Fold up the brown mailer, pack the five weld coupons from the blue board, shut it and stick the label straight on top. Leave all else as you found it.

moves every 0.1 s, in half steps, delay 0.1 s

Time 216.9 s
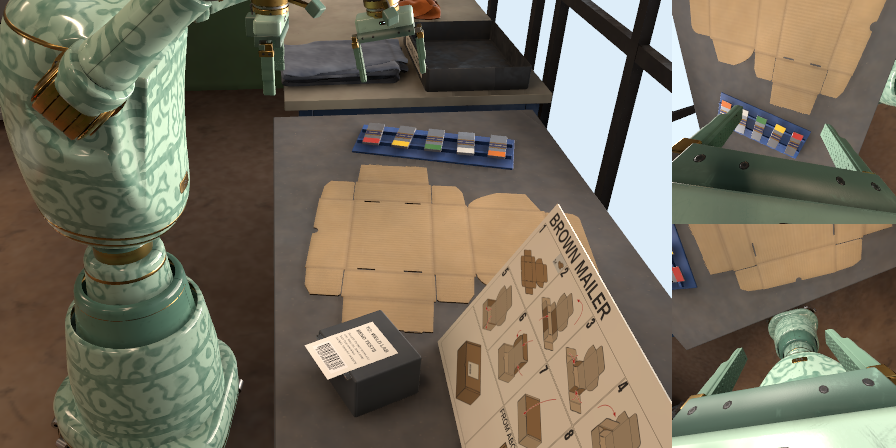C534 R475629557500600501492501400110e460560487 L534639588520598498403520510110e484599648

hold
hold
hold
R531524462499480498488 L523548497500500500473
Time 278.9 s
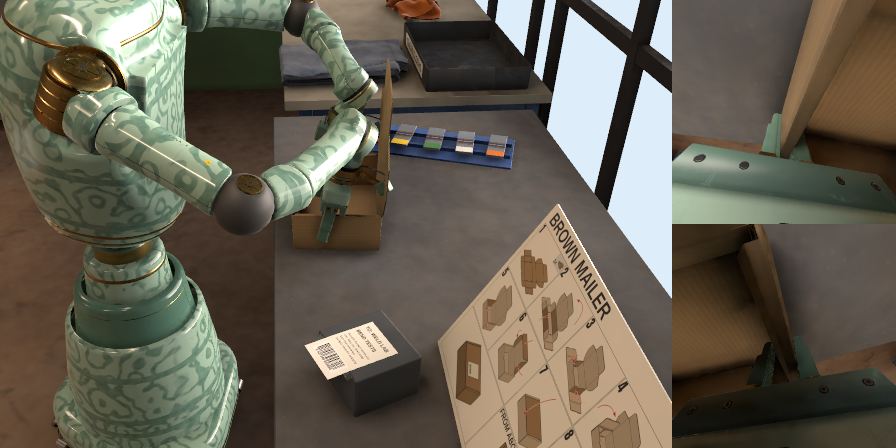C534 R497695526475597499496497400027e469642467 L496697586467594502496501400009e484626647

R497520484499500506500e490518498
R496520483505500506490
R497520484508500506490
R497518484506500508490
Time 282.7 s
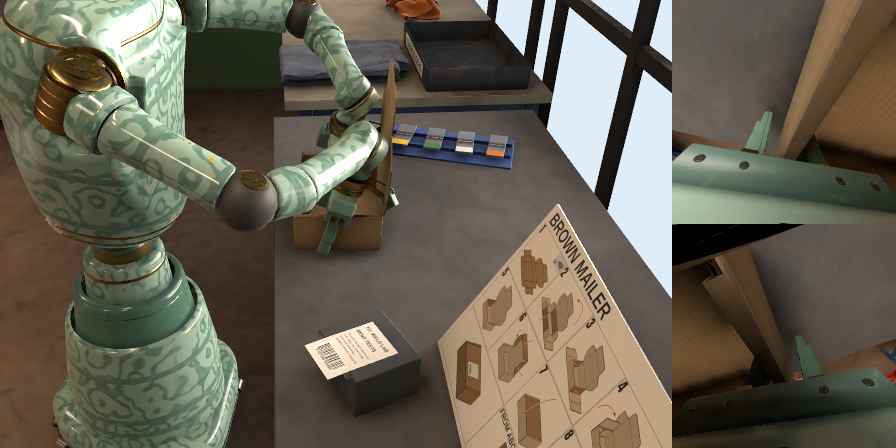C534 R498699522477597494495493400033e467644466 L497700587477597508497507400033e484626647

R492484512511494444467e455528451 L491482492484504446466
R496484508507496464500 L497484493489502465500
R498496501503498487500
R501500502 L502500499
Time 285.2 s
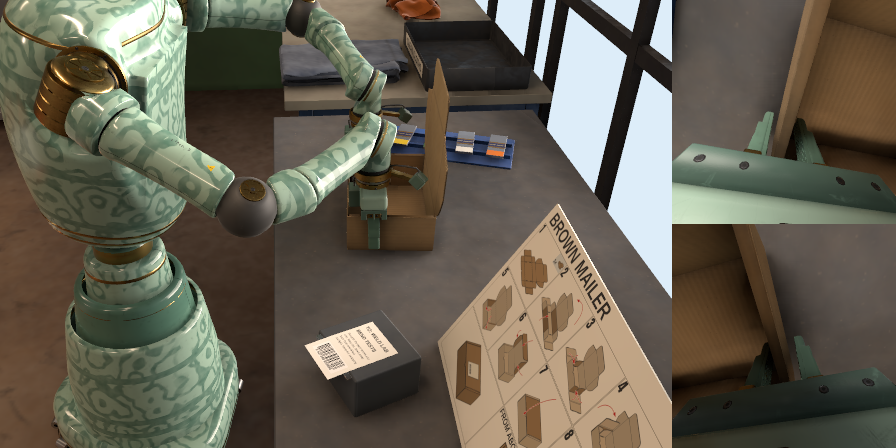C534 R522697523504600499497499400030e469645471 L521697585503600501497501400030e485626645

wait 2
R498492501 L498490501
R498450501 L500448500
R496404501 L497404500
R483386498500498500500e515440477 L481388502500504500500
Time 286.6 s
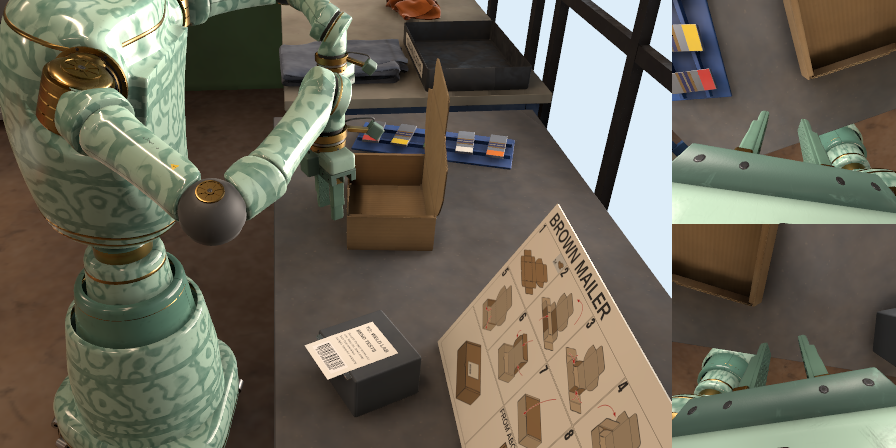C534 R497669504504600500557498418044e455633443 L499672603502600500436501423046e469614672

R422488429498432504503e425496437 L433498567503570503504
R424486428495432504500e421492443 L433498567503570503500
R422486429495432504503 L438498563503566503500
R422484429498430504500 L459498541501542502500
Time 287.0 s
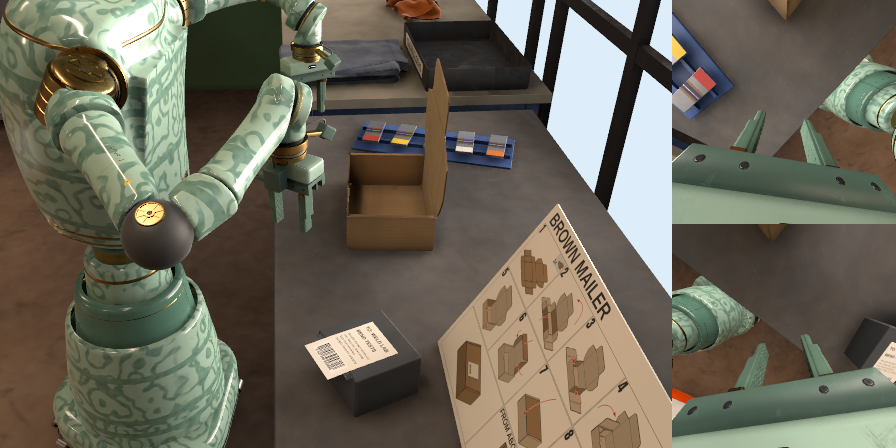C534 R483666491503600500587498450047e442632433 L487671616501600500409501459050e458615682

R427488433498436504500
R455494457498460504500 L498500501
L500500500501500502500
R497498500498496501500 L500500503
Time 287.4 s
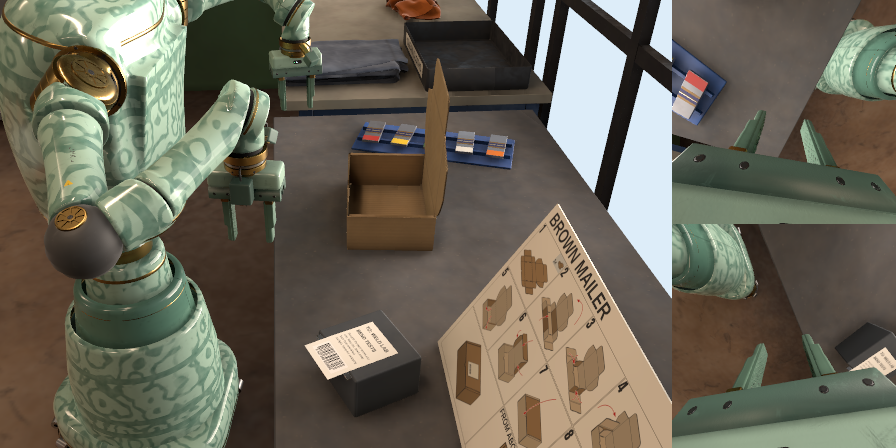C534 R469664478501600500600499491050e424628424 L482671621500600501403500476050e452615686

hold
B500500499
B503502492
B508506478
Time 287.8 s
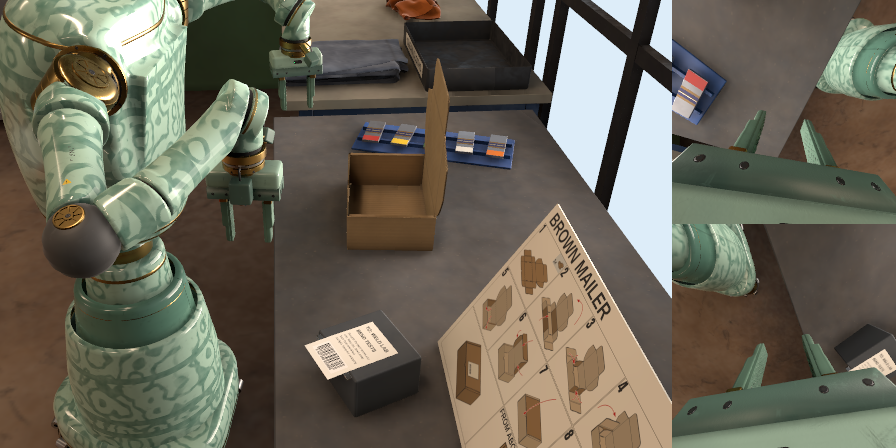C534 R469664478501600499600499492050e424628424 L482671621500600501403500476050e452615686

B513511463
B517514450
B521516439
B523518432
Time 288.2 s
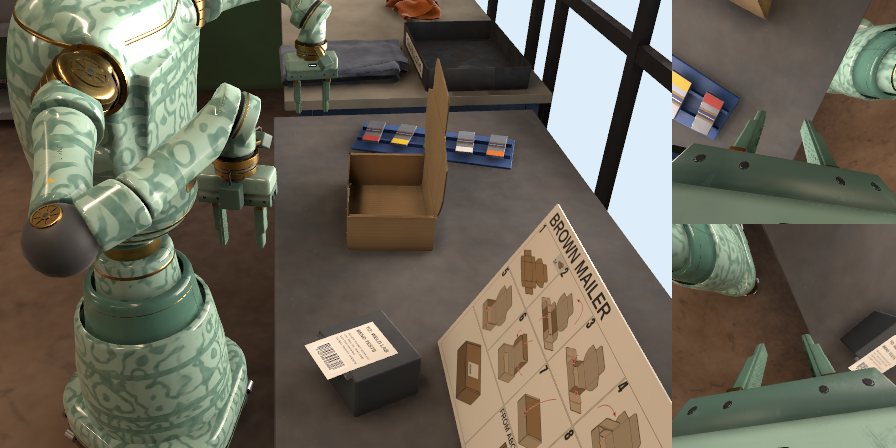C534 R465664473501600499598499479050e412628425 L495671613500600501401500488050e478615680

B525519427
B525519429
B523518434
B520516442
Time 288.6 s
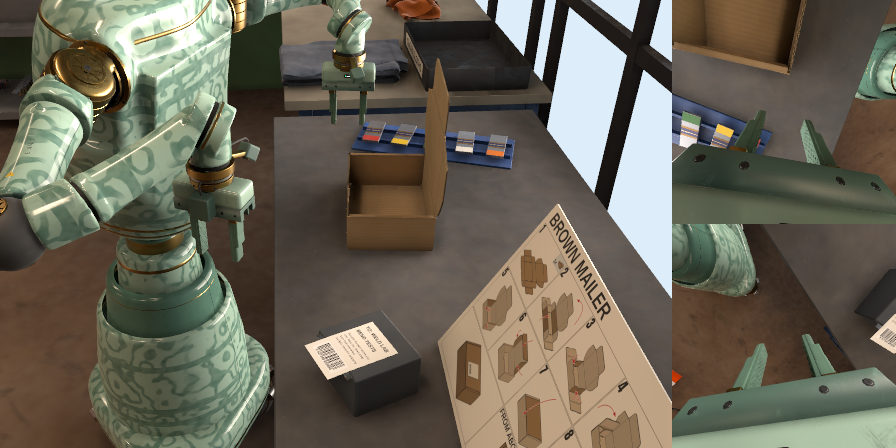C534 R458664466501600499592499462050e398628428 L513671598500600501400500507050e505615669

B516513452
B512509466
B507505482
hold
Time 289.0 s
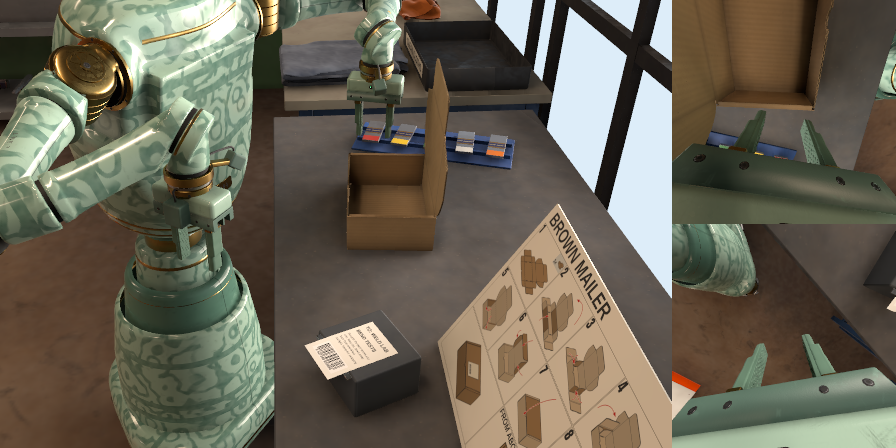C534 R451664462500600499586499449050e387628433 L525671585500600501402500521050e527615656

hold
hold
hold
hold
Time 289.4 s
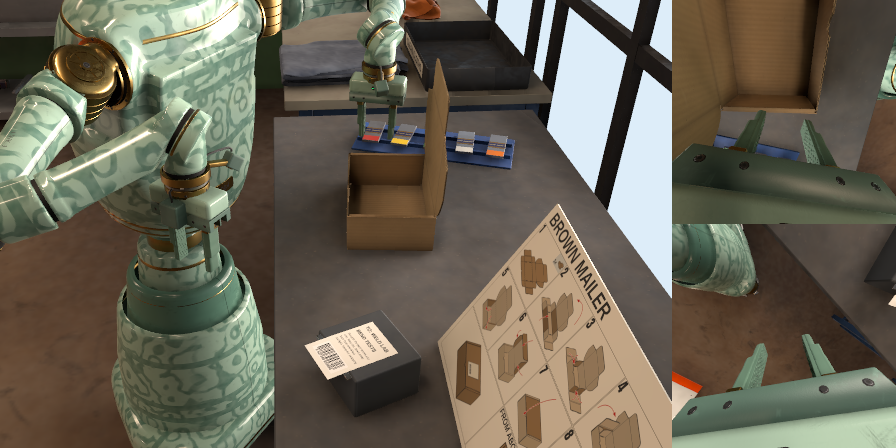C534 R451664461501600499585499448050e386628433 L526671584500600501402500522050e528615655

hold
L500500510
L510502551
L520504597
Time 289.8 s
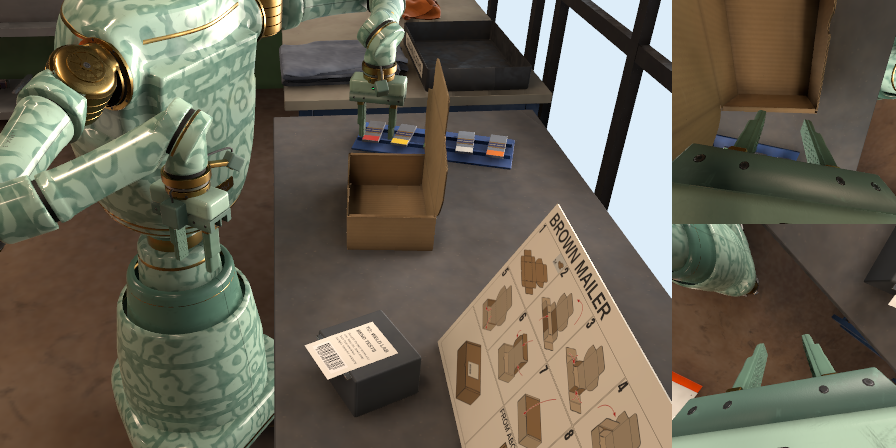C534 R451664461500600499585499448050e386628433 L526671584500600501402500522050e528615656

L521504624
L516506631
L506506631500500500500
L494506632e367478572
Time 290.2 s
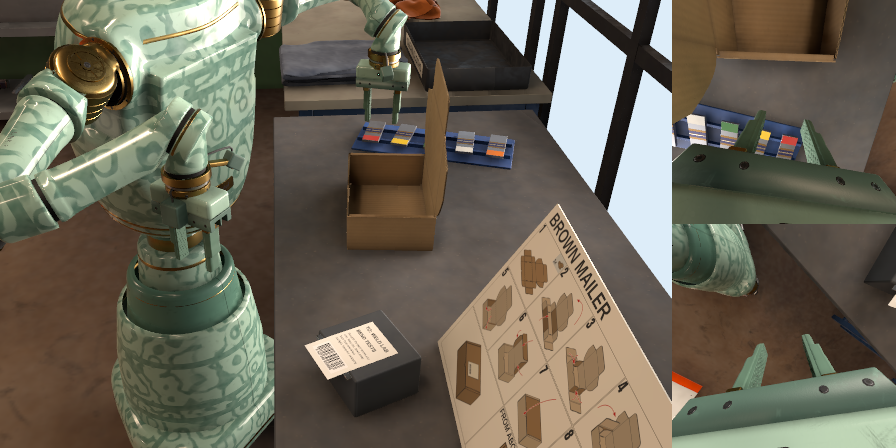C534 R451664461501600499585499448050e386628433 L530672608500600500402500522050e508612676

L485506628e369484555
L485514618499500498500e378492537
L490546583e424504518
L497574547e475510505
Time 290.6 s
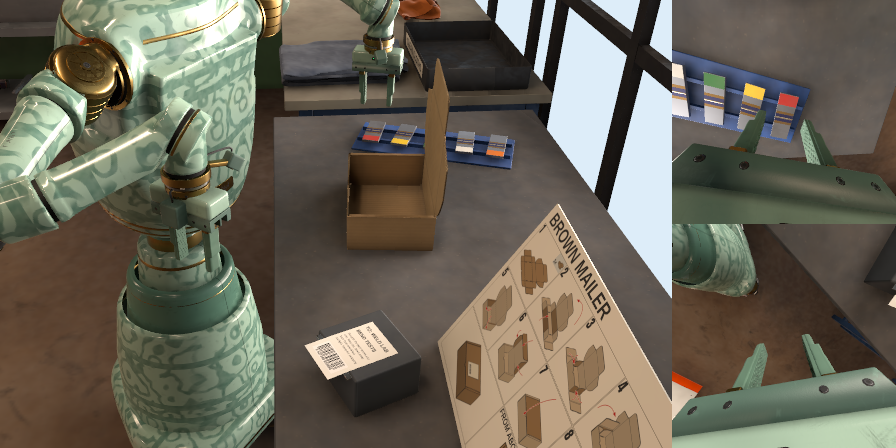C534 R451664461501600499585499448050e387628433 L527676638500600499402501522050e477609689

L502556519e500508500
L499520506
hold
hold
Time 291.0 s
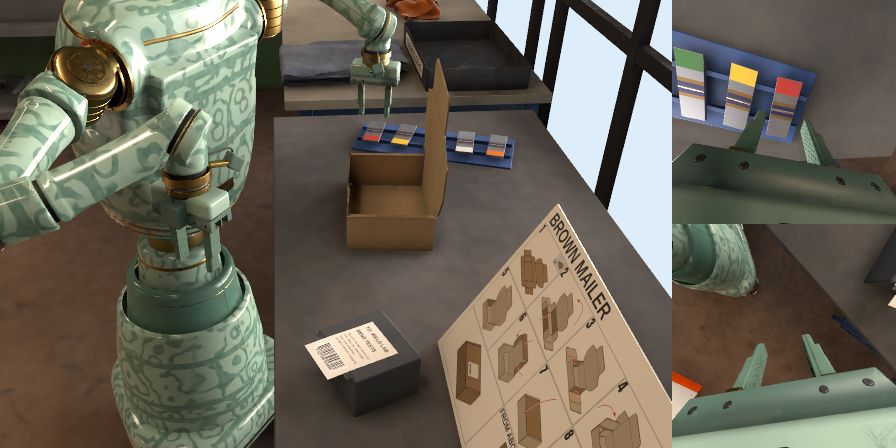C534 R451664461500600499585499448050e387628433 L527685642500600500403500522050e477610689

hold
hold
L502500499
L503500497
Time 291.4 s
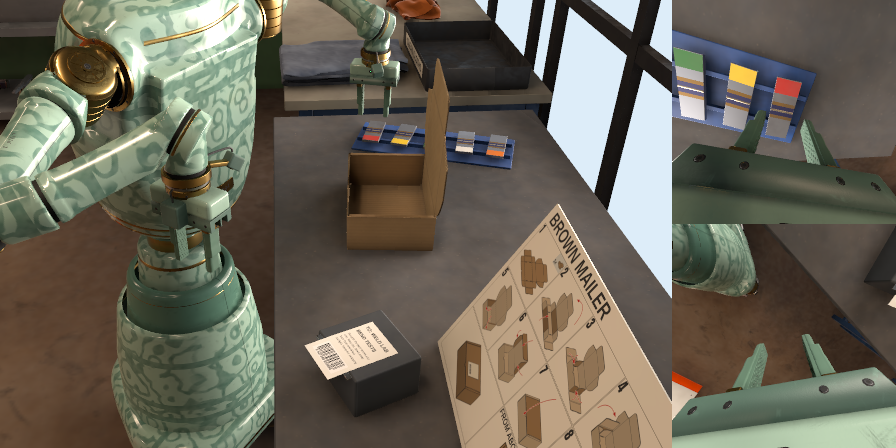C534 R451664461500600499585499448050e387628433 L527685641500600500403500522050e477610689

hold
hold
hold
L502534506
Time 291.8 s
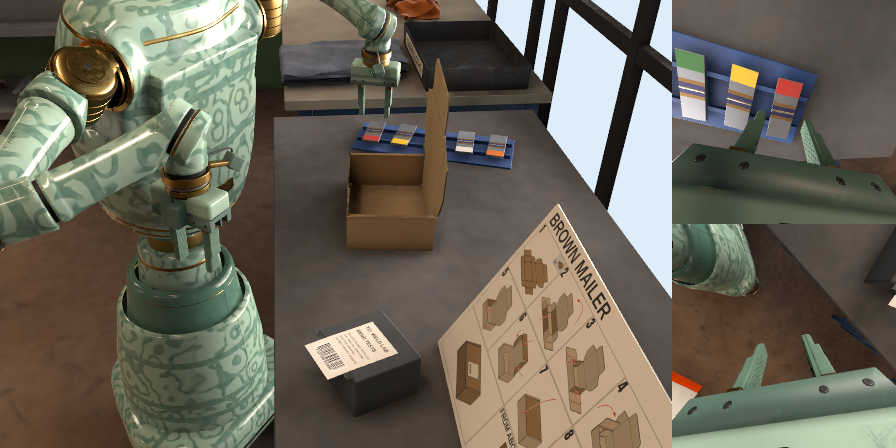C534 R451664461500600499585499448050e387628433 L527685641500600500402500522050e477610689

L504566512
L503566510
L501544504e515514496
L500522500
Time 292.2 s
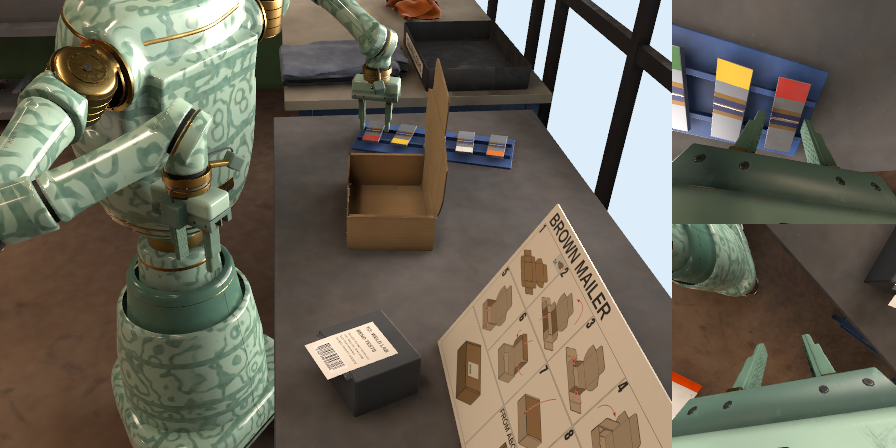C534 R451664461500600499585499448050e387628433 L528697643500600500403500522050e481612688

L500506500
hold
L500498500500502500460
L498498501500502500460
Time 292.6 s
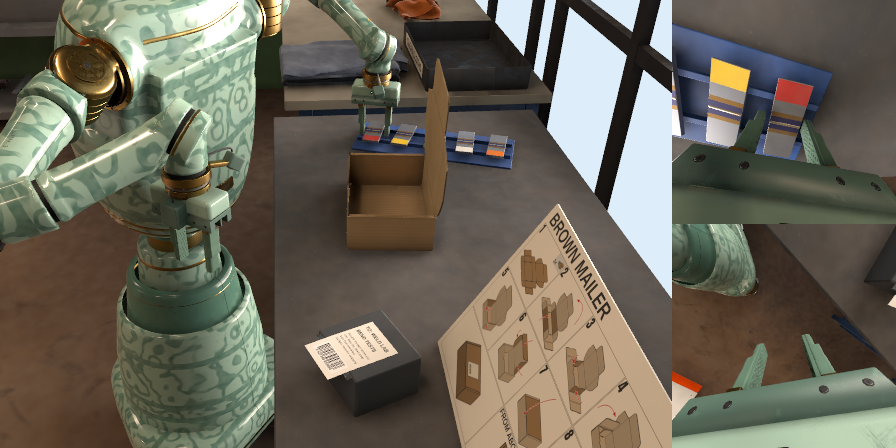C534 R451664461500600499585499448050e386628433 L528698643500600500403500523039e481612688

L498500501500500500461
hold
L500496500
L500482500
L500464500
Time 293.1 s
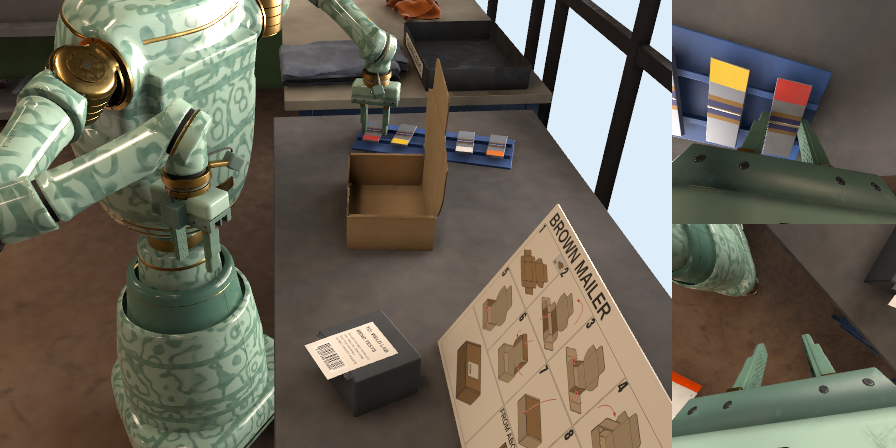C534 R451664461500600499585499448050e386628433 L528698643500600500403500523039e481612688

L500454500
L499456498
L499472498
hold
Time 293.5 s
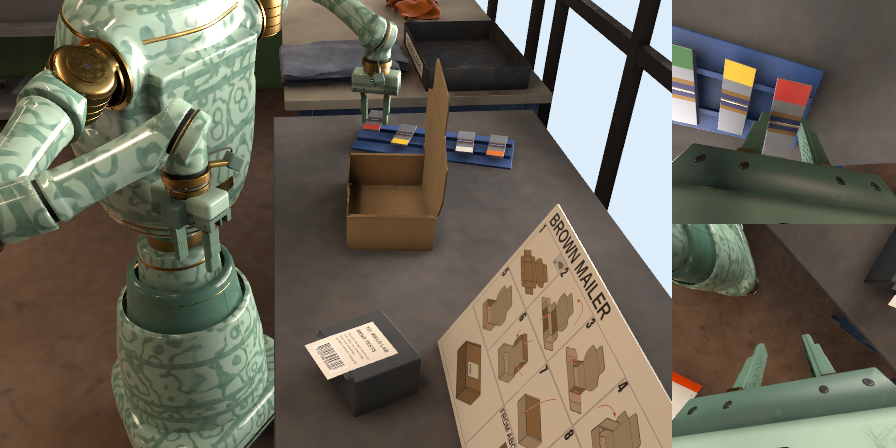C534 R451664461500600499585499448050e386628433 L528689643500600500403500523039e478610689

hold
hold
L500452497500498500500e487498503
L501412486500494500500e488490502
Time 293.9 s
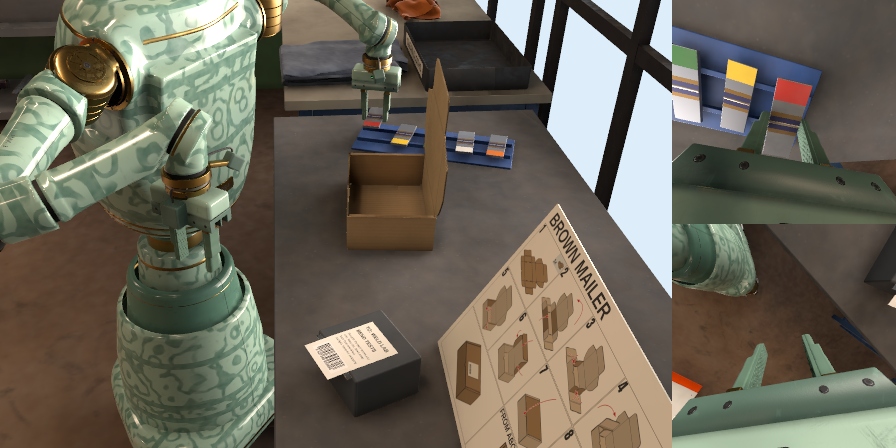C534 R451664461500600499585499448050e386628433 L528688643500600500403500523039e478610689

L505422449500486500500e531490493
L510458414501478502500e580496478
L513482389501476502500e610506467
L508494377500480500500
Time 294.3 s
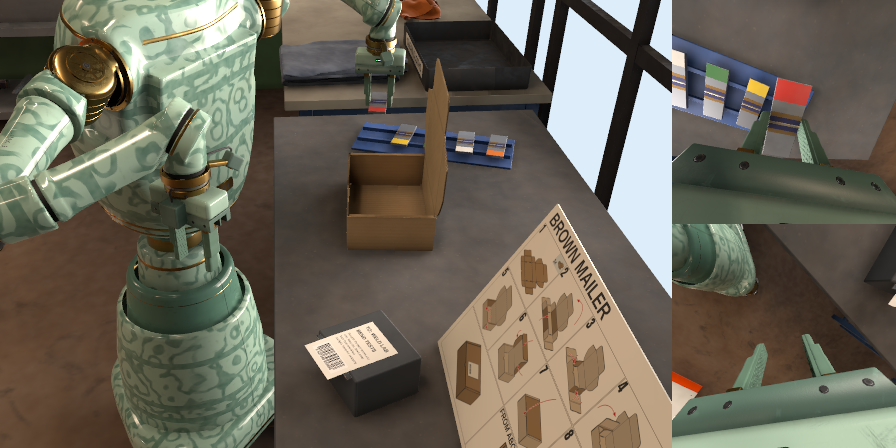C534 R451664461500600499585499448050e386628433 L530675630500600501401500510039e484609688

L503498377499488498500
L496502377
L494500376
L495500373498500501500
